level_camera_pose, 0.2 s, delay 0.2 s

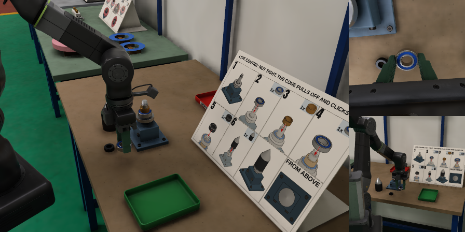R -136 540 755, 0 100 0, 42 0 -91, 40. Base. Camera 595, 0 51 86, 100 0 0
R466635439500600500542500409040 B500500500

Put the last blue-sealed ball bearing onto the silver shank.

R470615446500600500542500409030
